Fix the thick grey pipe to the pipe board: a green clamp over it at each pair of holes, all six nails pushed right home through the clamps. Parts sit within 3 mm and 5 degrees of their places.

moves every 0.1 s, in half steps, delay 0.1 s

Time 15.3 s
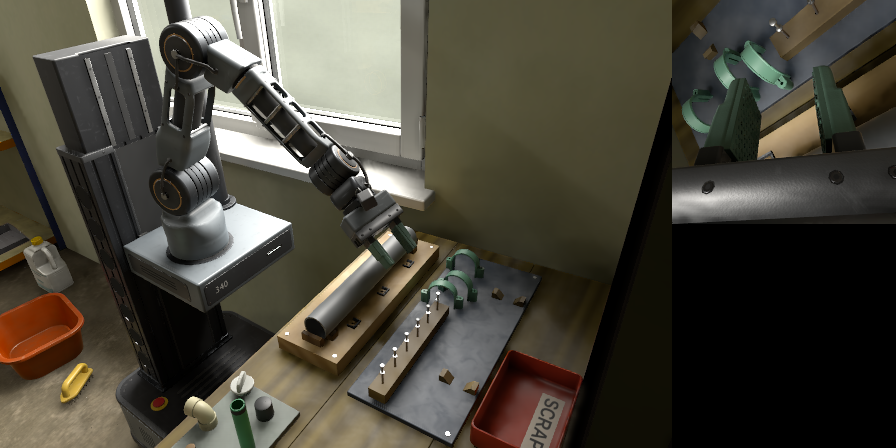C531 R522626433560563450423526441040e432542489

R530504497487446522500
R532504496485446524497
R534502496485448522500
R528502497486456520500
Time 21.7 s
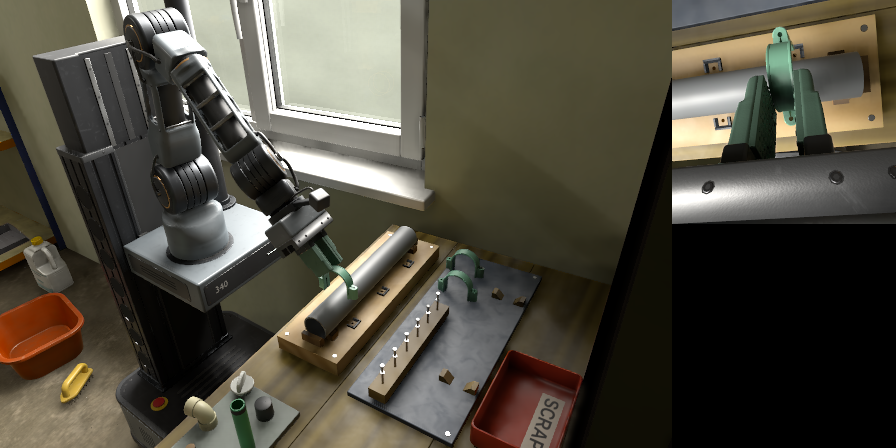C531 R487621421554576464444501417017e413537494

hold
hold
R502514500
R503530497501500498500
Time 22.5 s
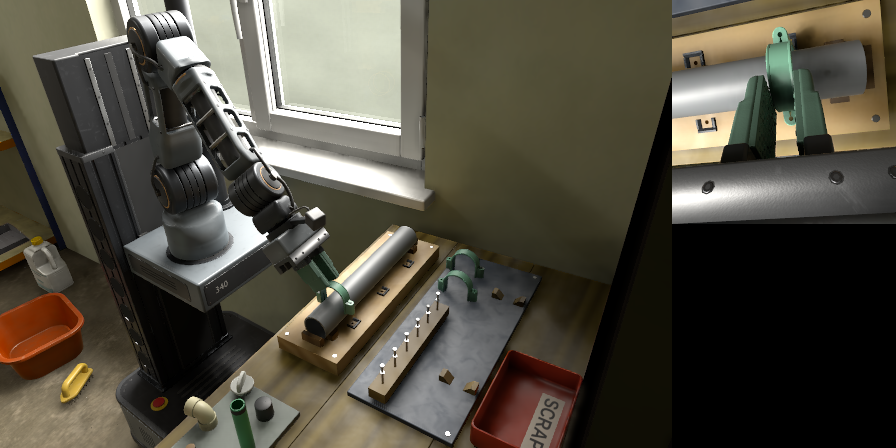C531 R487632420554576465444502418017e418539488

R500514502
hold
R500500500
hold
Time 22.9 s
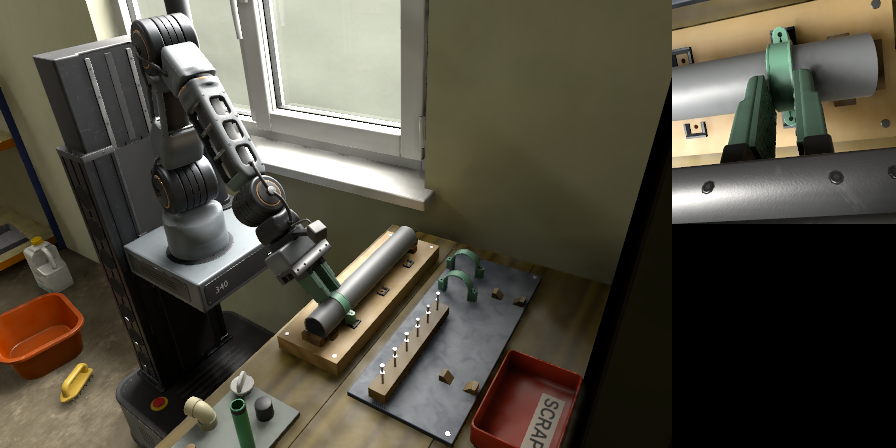C531 R487635421554576465444502417017e419539487

hold
R500500500500500498513
hold
hold
hold
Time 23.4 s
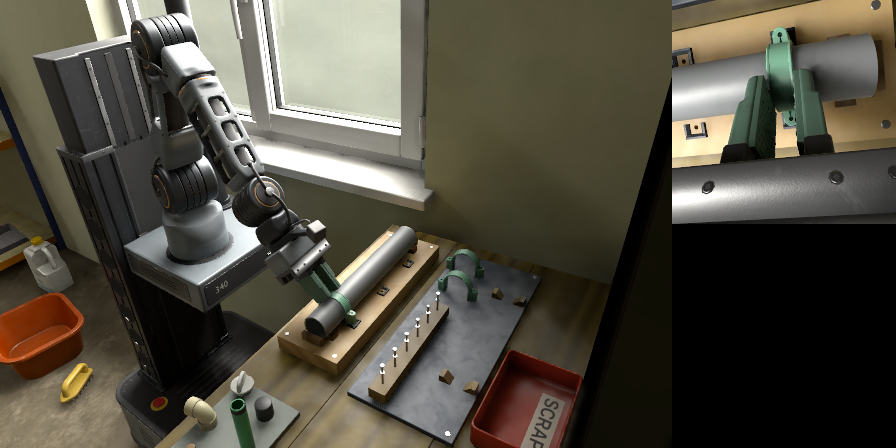C531 R487635421555576465444502417026e419539486

R500498500
R500488500
R500476500
R500458502
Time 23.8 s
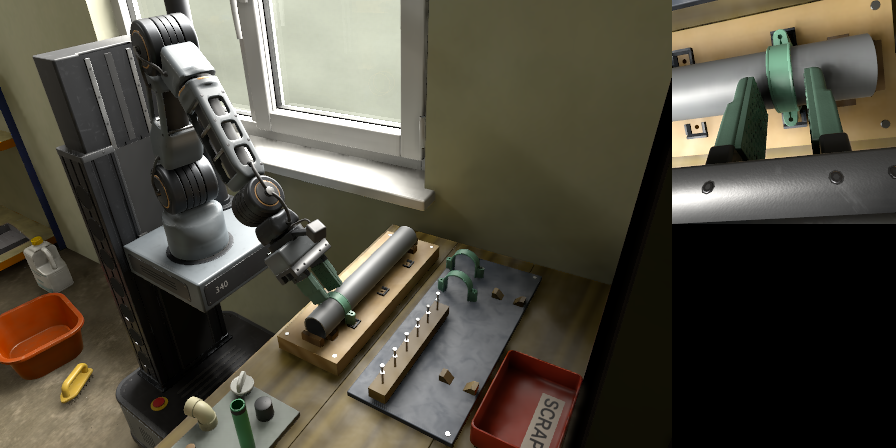C531 R487633421555576465444502417030e418539488

R507448502
R527456510498498499500
R552474518496498493500
R577492526494498491500
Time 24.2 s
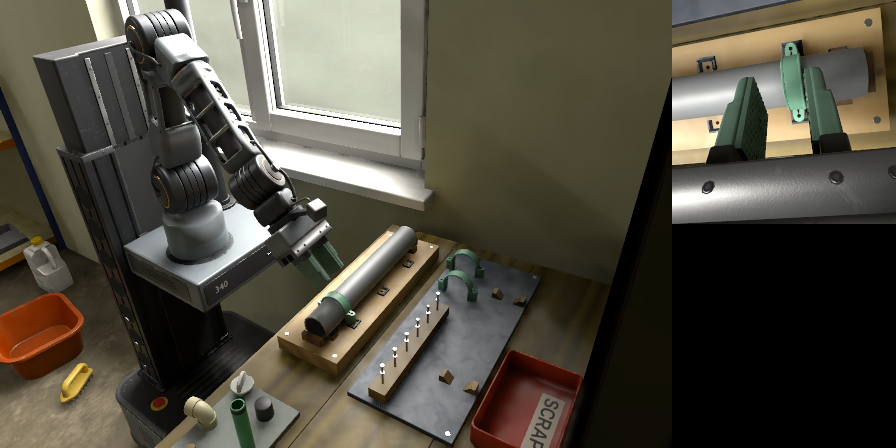C531 R491624422556574464444502417030e416538491

R593504533494498491500
R602512537494498493500
R602514537494500493500
R602512537492502494500
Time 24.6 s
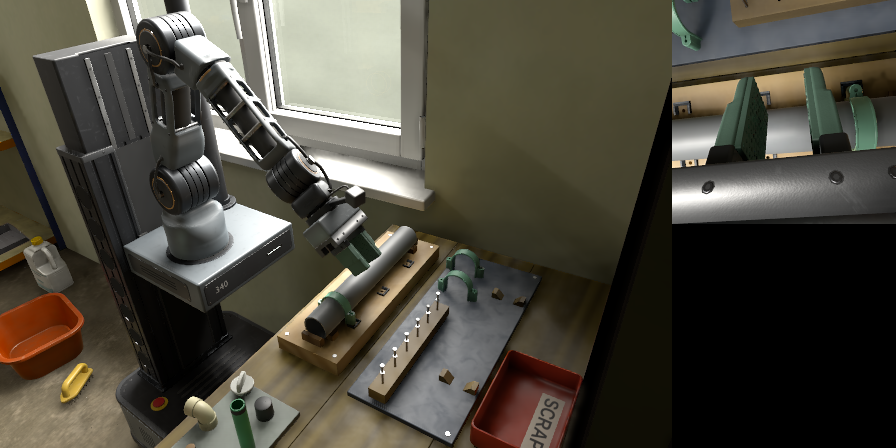C531 R511625429561570462445501416030e426540488

R604510538494502491500
R602510537494504491500
R595510532494504491500
R575508527494504493500
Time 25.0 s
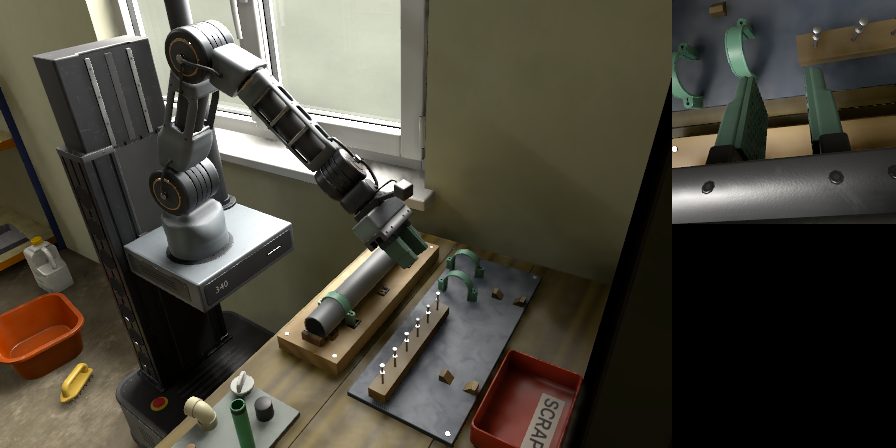C531 R532628436563564457444500417030e440546487

R552504518497504497500
R527500510
hold
hold
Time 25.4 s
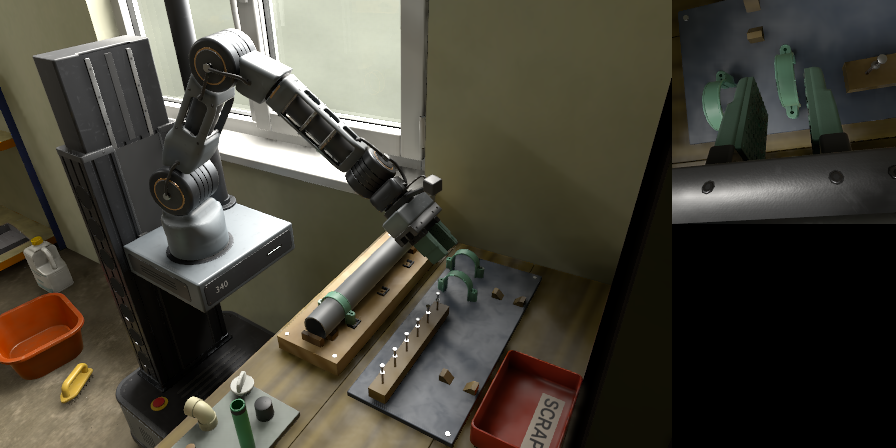C531 R541629439564562454442500419030e444548487

hold
R503514497
R507530494500502500500
R509542494
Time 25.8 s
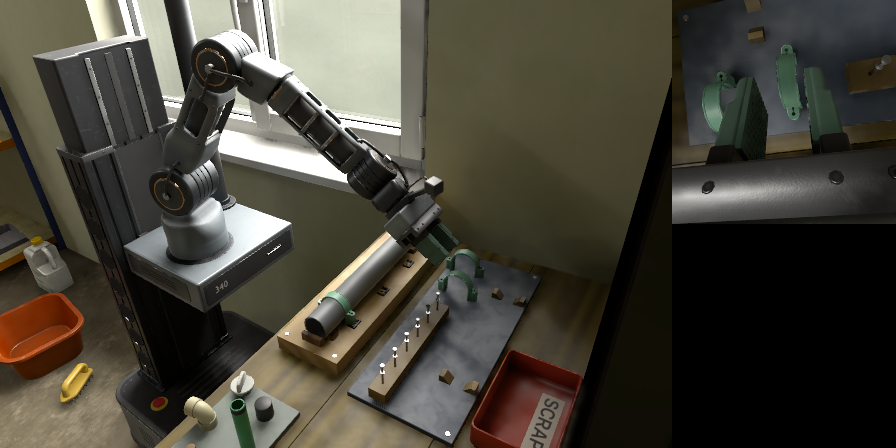C531 R542632439564562454441500419030e446549486

R507544494500502498481
R503540497
R500532500500500500500
R498518500
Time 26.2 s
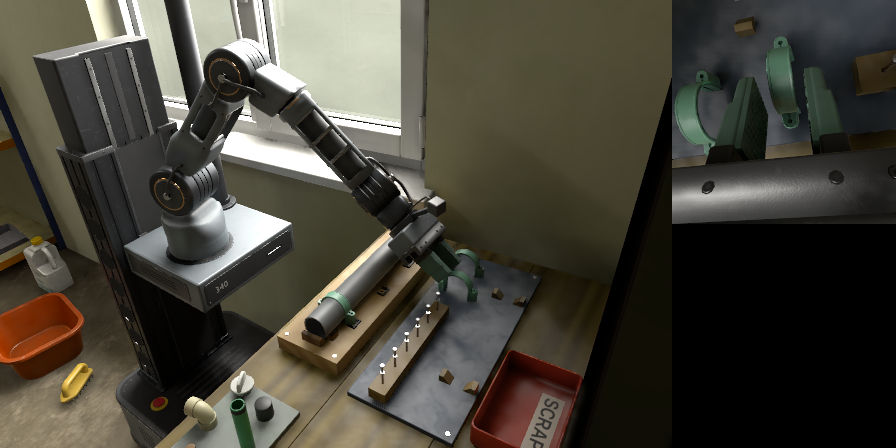C531 R543640438564561454441500419021e451553484

hold
hold
hold
R500502500500500500493
R500502500500500502504
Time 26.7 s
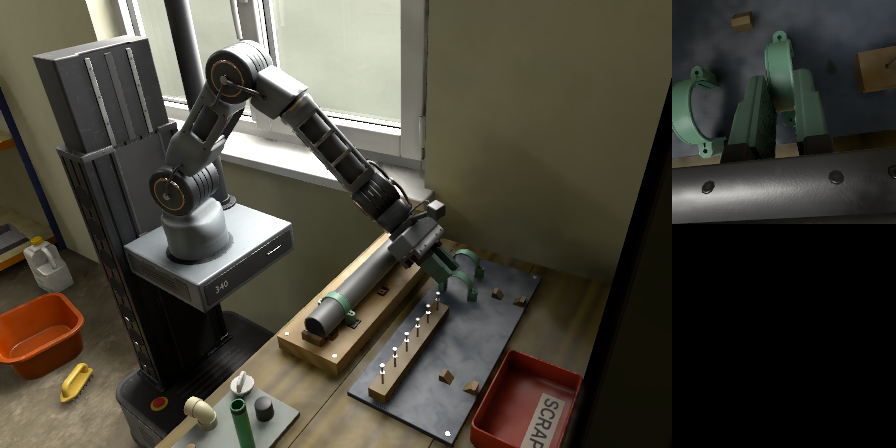C531 R543641438564561453441500419017e451553484

hold
hold
R500480500500500500500
R498456500
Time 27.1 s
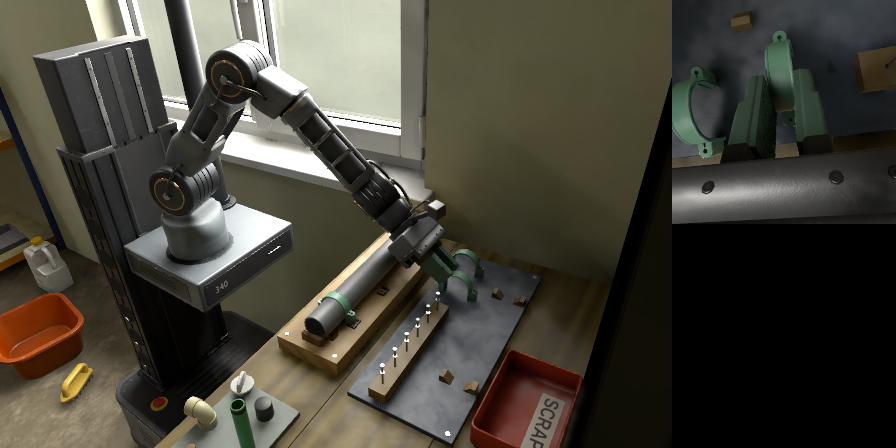C531 R543641438564562453441500419017e451553484

R490428500
R476420502
R445432503496498501500
R417456506495498503500
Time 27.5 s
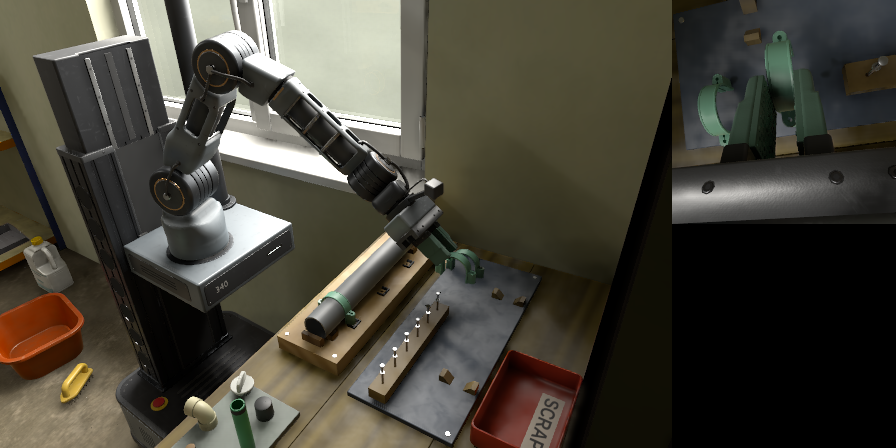C531 R539626439564561453441500419017e440545488

R397480509495498503500
R387498509495498505500
R385506510495498505500
R391506509495498505500
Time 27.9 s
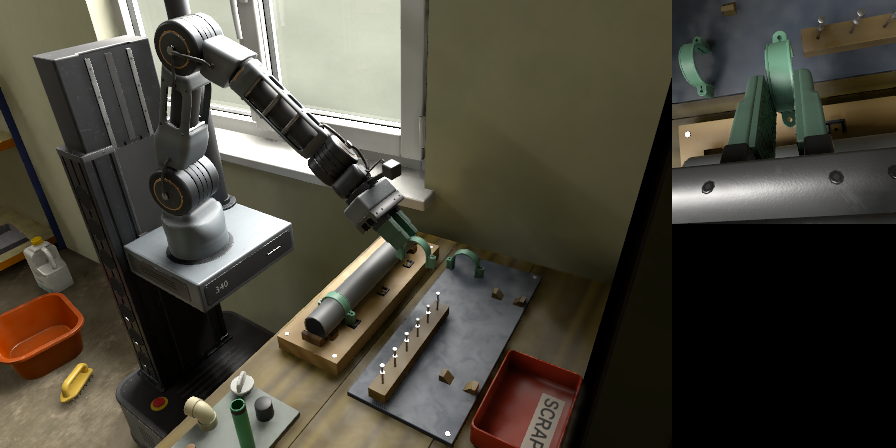C531 R517622441563561452443495418017e423539494

R413506507
R439506503497500503500
R469506499
R490502500
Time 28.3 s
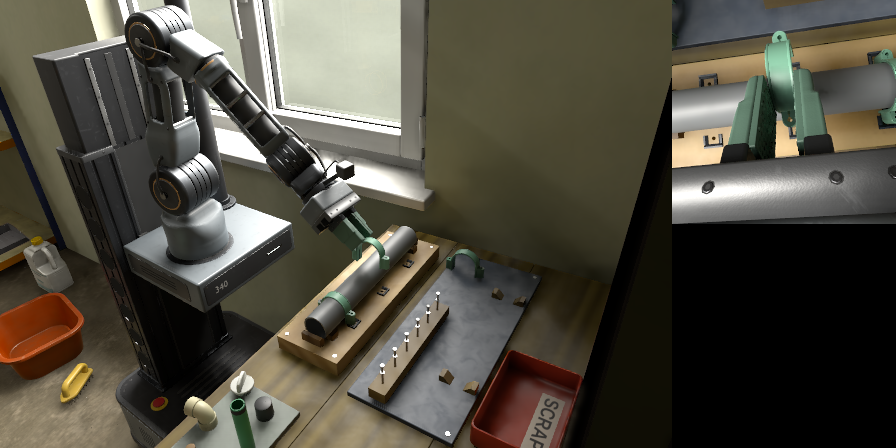C531 R501622442562561451444491418017e413537498

hold
R500500500
hold
hold
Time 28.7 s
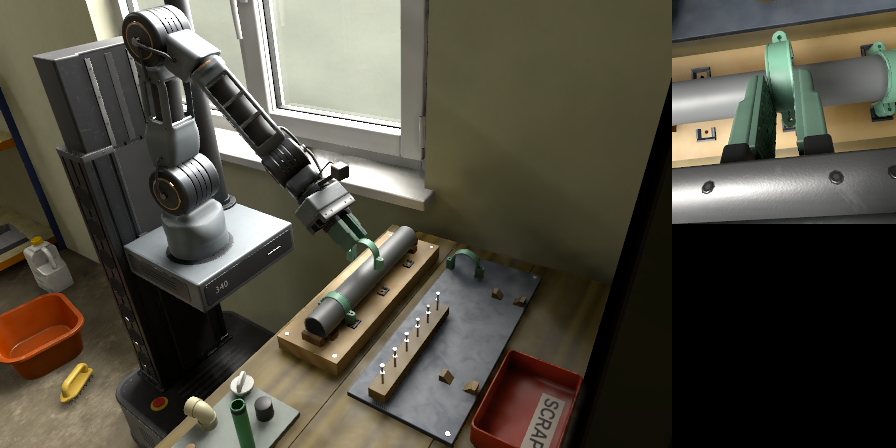C531 R501623442562561451444491418017e413537498

R500514500
R502532501500502498500
R502546501
R502550501
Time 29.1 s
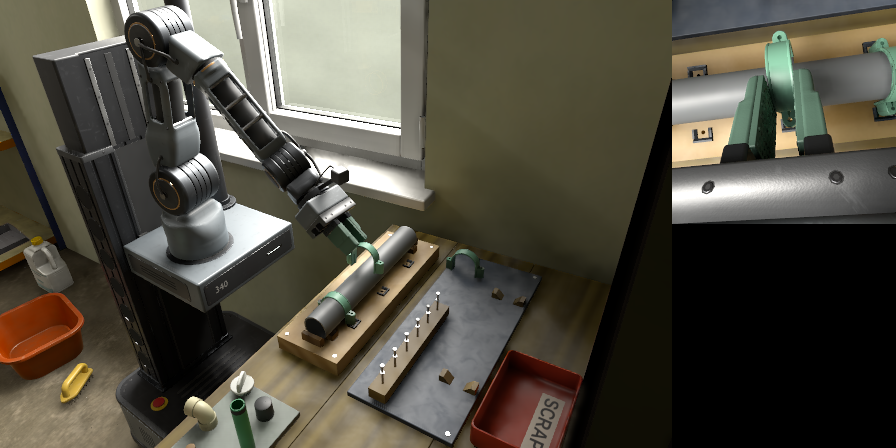C531 R501627442562561450443491418017e417538496

R500544500
R500532500
hold
R500504500
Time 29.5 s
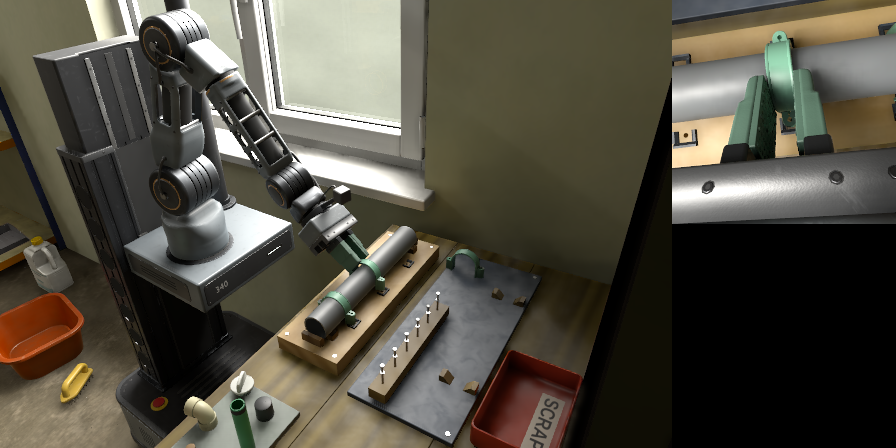C531 R501635443562560450443492418017e423539493

R500500500
hold
R500500500500500500513
hold
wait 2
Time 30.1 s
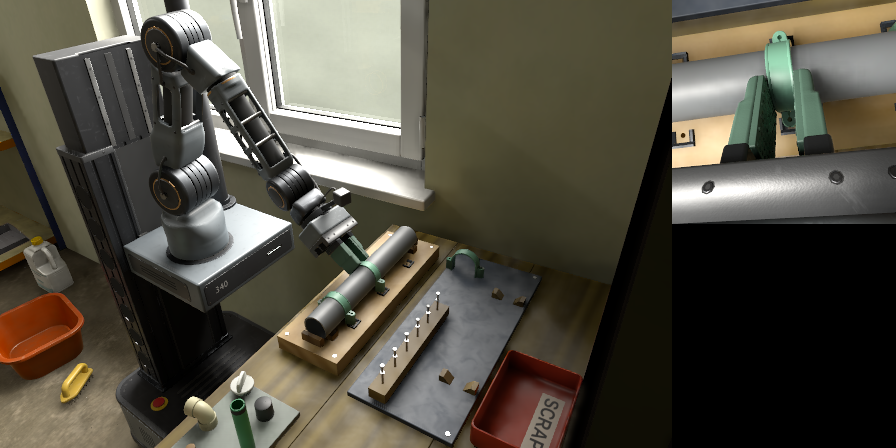C531 R501635443562560450443492418023e423539493

hold
hold
R500498500
R500482500
R502462501
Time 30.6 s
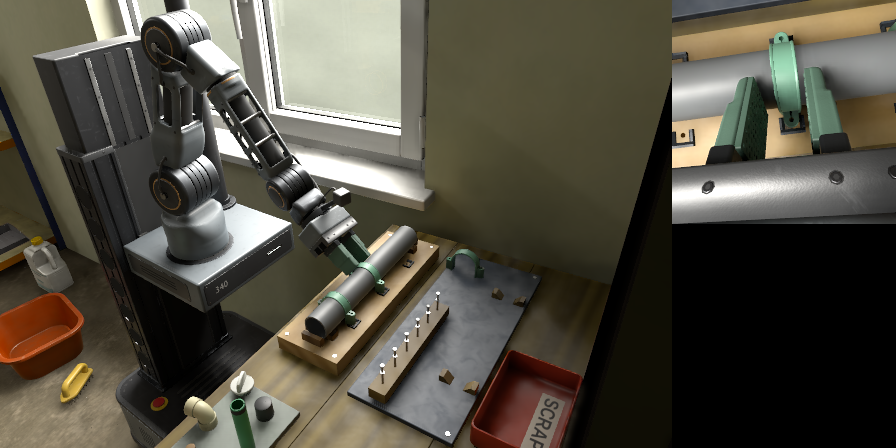C531 R501635443562560450443492418030e422539493

R509446504
R524446506
R551464514504498499500
R576488522506498499500
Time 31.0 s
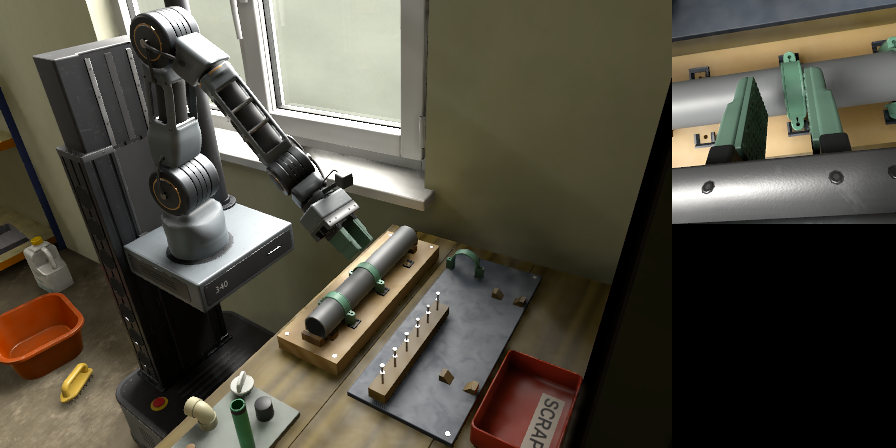C531 R505625443562560450443492418030e418538496

R591506527506500500500
R598510531506500500500
R600510531506498500500
R600510531506498500500
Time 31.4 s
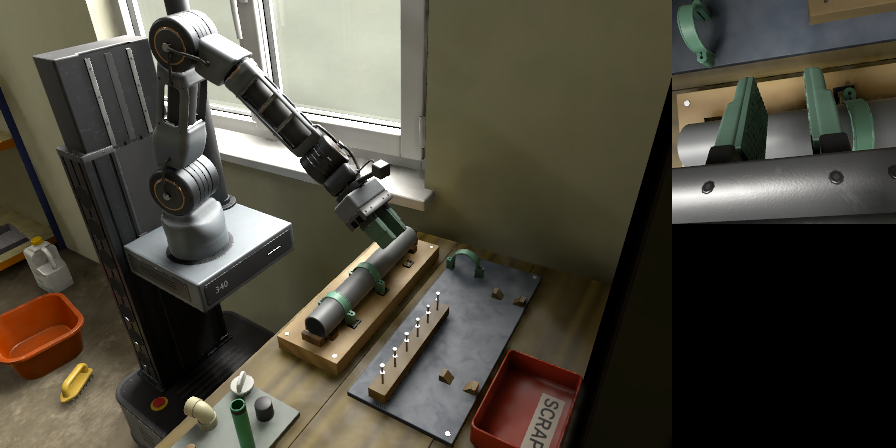C531 R524626449562563454443495418030e432541493

R598510529506498499500
R591510527506500499500
R571506521506500499500
R551504514
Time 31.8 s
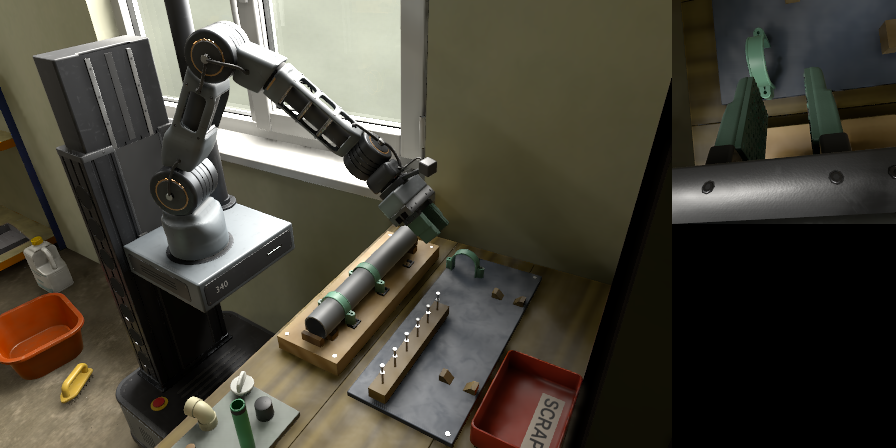C531 R544628455562565457444499417030e445547493

R524500506
R509500502
hold
R500500498
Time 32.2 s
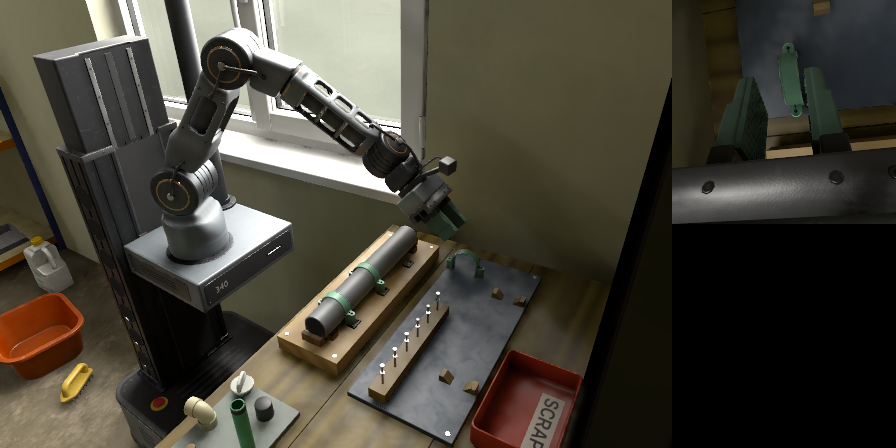C531 R548628457563565457444500417030e447549493

R500504498
R501516496
R505530495
R507542494500500502500
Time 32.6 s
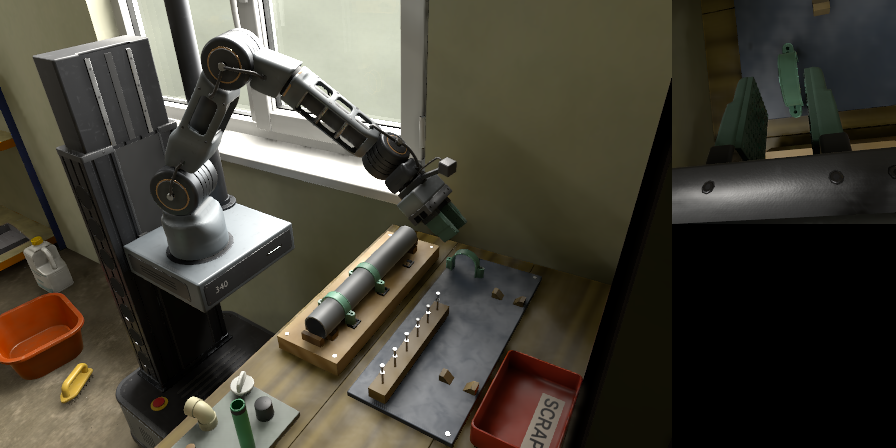C531 R549631456563565458444500417030e449550492

R505546495500500502481
R503542495
R501532498
R500516500
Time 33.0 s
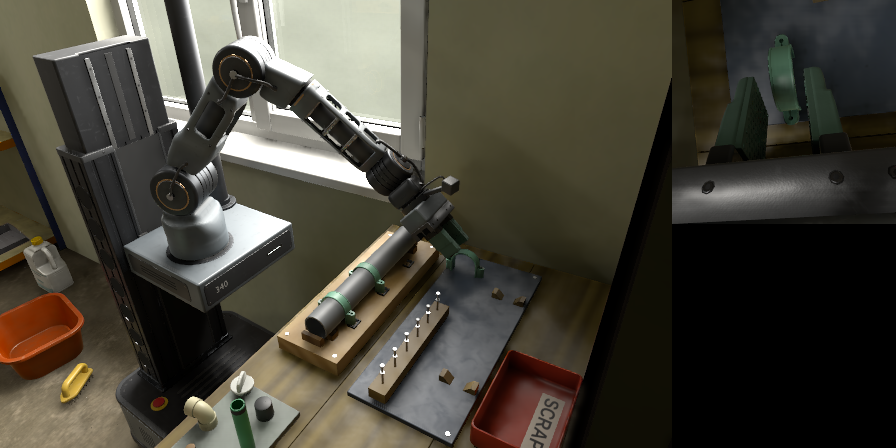C531 R550639455562566458444500417021e454553491

R498506500
hold
R498506500500500500493
R498506500500500500504
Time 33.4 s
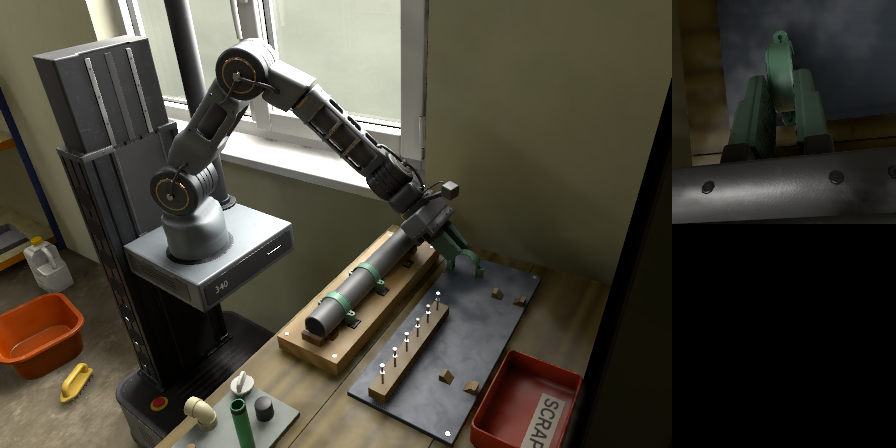C531 R550640455563565457444500417017e454553491

hold
hold
R500488500
R498466500
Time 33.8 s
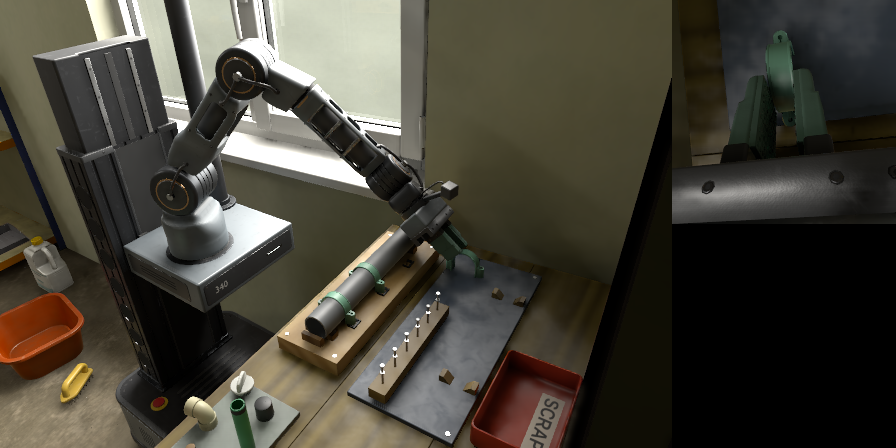C531 R550640455563565457444500417017e454553491

R494434501
R482420502
R459430508
R433450512
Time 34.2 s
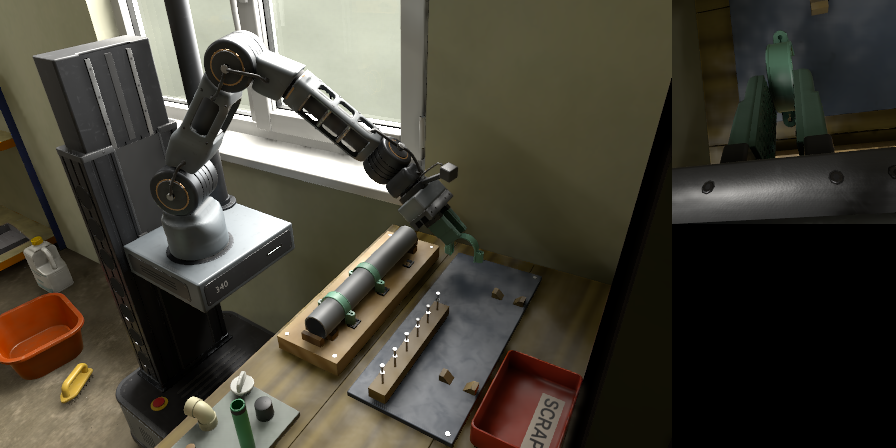C531 R547627456563565458444500417017e444547493

R412474518
R401492518
R401502518
R407504517
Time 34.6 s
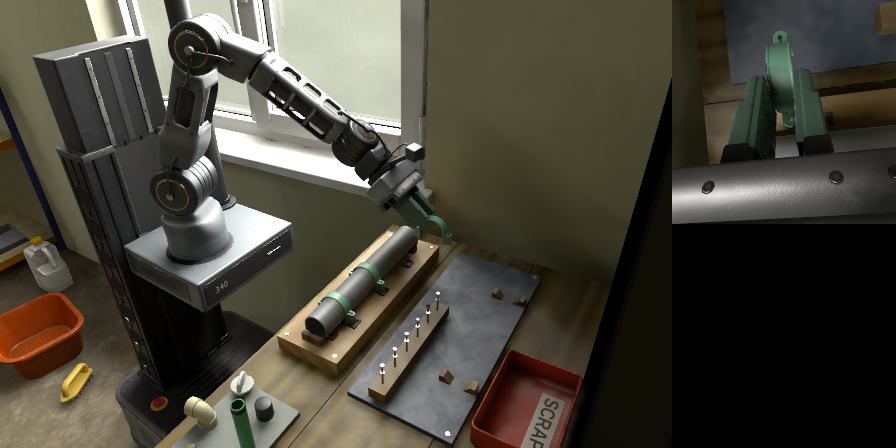C531 R529622459563565458444500417017e427540497

R425504514
R449504511
R475504506
hold
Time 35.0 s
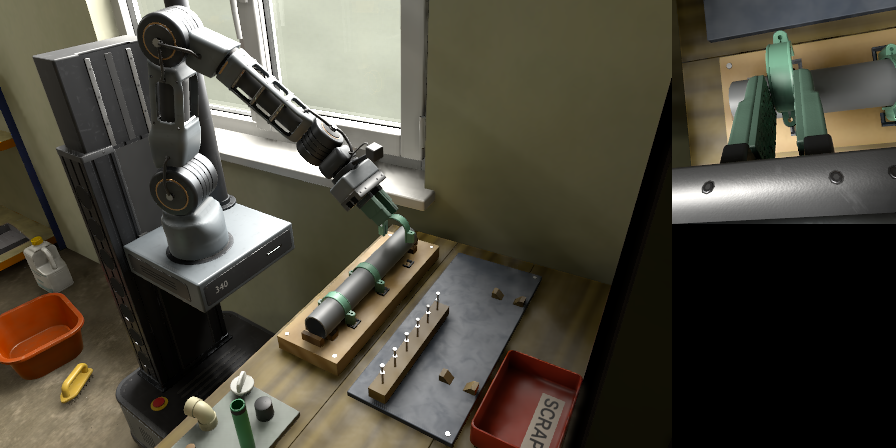C531 R515622462563565457444500417017e418538499

hold
hold
R500512500502502500500
R500528500501502498500
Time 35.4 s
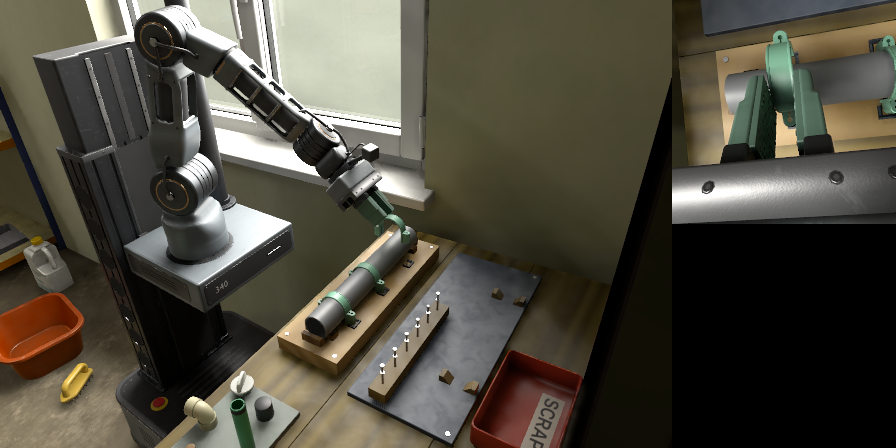C531 R515623462563565458444500417017e418538499

R500546500500502498500
R498554500
R498548500
R500536498
